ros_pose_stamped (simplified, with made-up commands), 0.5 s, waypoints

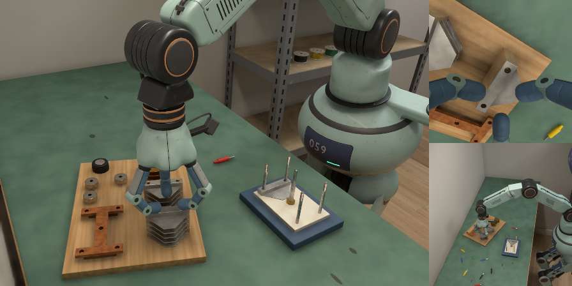R 598 49 77, 2 4 -100, 51 86 5, 33, tips 0 -25 133, 21 13 132, -20 12 132. Base. Camera 890 457 497, -59 -62 -52, -74 67 3
pose: {position: {x: 0.5982, y: 0.0486, z: 0.0775}, orientation: {x: 0.264, y: 0.964, z: 0.024, w: 0.002}}
gripper: {position: 0.0327}
thumb: {thumb_x: 0.0000, thumb_y: -0.0247, thumb_z: 0.1327}
index: {index_x: 0.0209, index_y: 0.0127, index_z: 0.1323}
middle: {middle_x: -0.0203, middle_y: 0.0125, middle_z: 0.1321}
base: {forward: 0.0000, left: 0.0000, turn_left: 0.000}

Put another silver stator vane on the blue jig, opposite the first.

pose: {position: {x: 0.6010, y: 0.0492, z: 0.0569}, orientation: {x: 0.270, y: 0.963, z: 0.023, w: 0.007}}
gripper: {position: 0.0330}
index: {index_x: 0.0212, index_y: 0.0130, index_z: 0.1322}
middle: {middle_x: -0.0204, middle_y: 0.0124, middle_z: 0.1321}
base: {forward: -0.0001, left: 0.0002, turn_left: 0.000}
